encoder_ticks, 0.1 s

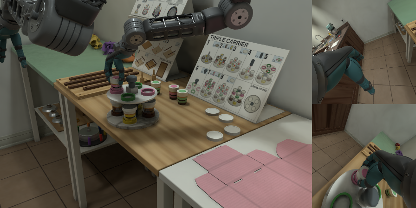R joints 2 21 -38 97 -15 -64 62, 458 -156 156, 0 0 -100, 96 -26 0, 40, tips 15 19 124, 24 73 125, 6 74 125, -10 43 56. L joints 28 15 -32 82 9 -66 31, 632 148 282, 0 0 -100, -100 0 0, 96, tips 15 12 123, 21 -106 124, 4 -106 125, -13 -107 122. Torso joints 768. Base. Camera -246 750 551, 46 -79 -40, -87 -50 -1
2066,2291,1616,3148,1880,1317,2755,40,15,19,124,24,73,125,6,74,125,-10,43,56,2366,2221,1683,2977,2146,1297,2400,96,15,12,123,21,-106,124,4,-106,125,-13,-107,122,768,0,0,2048

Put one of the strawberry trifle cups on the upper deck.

2066,2291,1615,3148,1881,1315,2755,39,15,18,124,24,73,125,6,75,125,-10,42,57,2366,2221,1683,2977,2145,1297,2400,96,15,12,123,21,-106,124,4,-106,125,-13,-107,122,768,0,0,2048
